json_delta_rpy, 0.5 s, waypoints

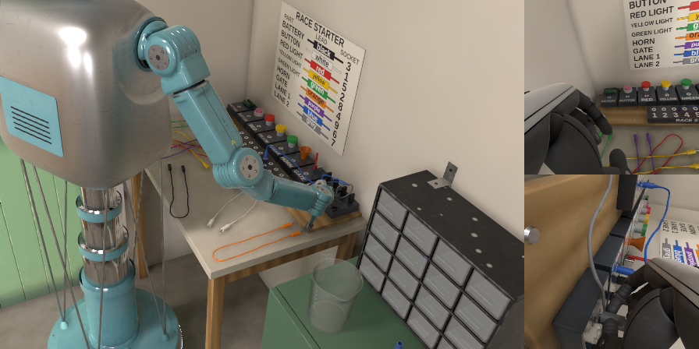R 430 -563 54, 67 -48 -56, 62 79 6, 0, tips 15 36 106, 19 56 109, 7 45 63. L 382 113 297, -4 -50 -86, -100 8 0, 12, tips 17 -28 107, 17 -66 108, 6 -44 74. Base. Camera -804 -879 994, 74 35 -58, 48 -87 9

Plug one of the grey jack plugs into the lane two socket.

{"right": {"position": {"x": 0.0, "y": 0.0, "z": 2.0}, "rotation": {"roll": -0.1, "pitch": -0.1, "yaw": 0.0}, "thumb": {"thumb_x": 3.7, "thumb_y": 8.0, "thumb_z": -2.9}, "index": {"index_x": 1.0, "index_y": -9.1, "index_z": -5.0}, "middle": {"middle_x": 0.0, "middle_y": 0.0, "middle_z": -0.1}}, "left": {"position": {"x": -0.3, "y": -0.1, "z": 0.4}, "grip": 0.13, "thumb": {"thumb_x": 0.0, "thumb_y": 0.1, "thumb_z": 0.0}, "index": {"index_x": -0.5, "index_y": -0.5, "index_z": 0.5}, "middle": {"middle_x": -0.1, "middle_y": -0.6, "middle_z": 0.4}}, "base": {"forward": 0.0, "left": 0.1, "turn_left": 0.0}}
